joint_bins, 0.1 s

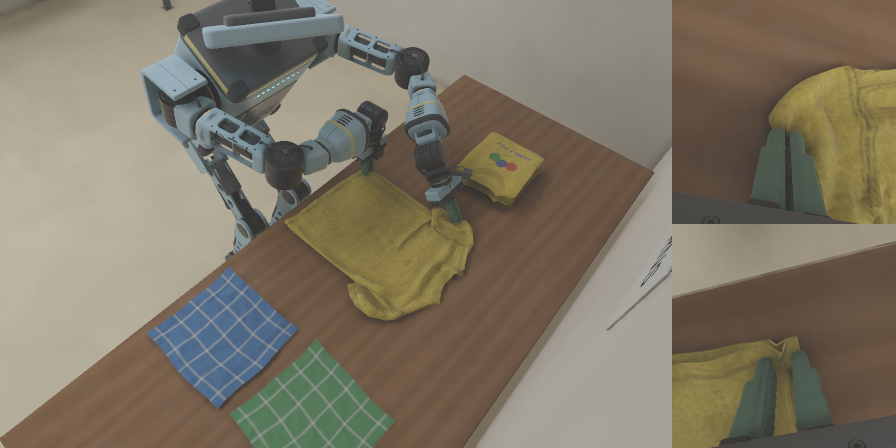R joints 115 -6 -90 84 81 -89 -90, 442 119 794, 4 0 -100, 0 100 0, 14. L joints 119 22 -101 69 -124 53 63, 756 149 799, 64 -1 -77, 0 -100 1, 2. Torso joints 318. Base. Camera 1059 -766 1903, -39 47 -79, 74 67 4

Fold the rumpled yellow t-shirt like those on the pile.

128 128 128 129 128 128 128 17 128 128 128 128 128 128 128 5 128 128 128 128
